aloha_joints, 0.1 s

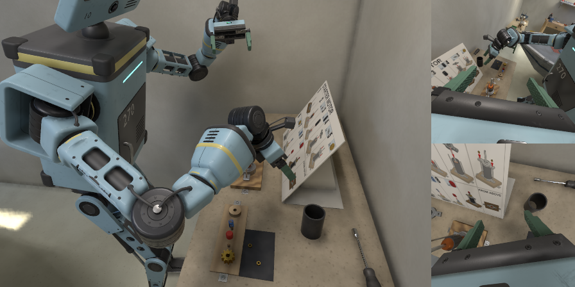R joints 75 35 -63 104 -131 80 39, 558 -137 183, 48 17 -86, 35 -94 1, 88. L joints 61 43 -8 114 -67 86 -26, 415 190 439, 8 -92 -39, -100 -9 0, 110. Torso joints 487. Base. Camera 455 -745 695, -11 81 -57, 99 8 -9
[1.071, 0.750, -0.140, 1.985, -1.166, 1.509, -0.452, 1.00, 1.314, 0.613, -1.096, 1.821, -2.295, 1.401, 0.685, 0.80, 0.487, 0.000, 0.000, 0.000]

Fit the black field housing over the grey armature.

[1.072, 0.750, -0.140, 1.985, -1.166, 1.509, -0.452, 1.00, 1.282, 0.651, -1.084, 1.728, -2.312, 1.311, 0.634, 0.80, 0.487, 0.000, 0.000, 0.000]
